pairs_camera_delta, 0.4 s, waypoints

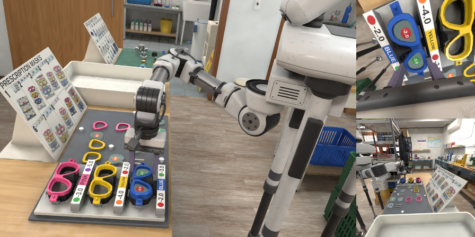R -103 148 872, -11 88 46, -99 -13 0, 56. Base. Camera 619, 11 -88 -46

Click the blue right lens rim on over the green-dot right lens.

position x=-1 y=+4 z=+2 rotation rx=+0.1 ry=-0.4 rz=-0.2 grip=+15 | base forward=+0 left=+0 turn_left=+0.0
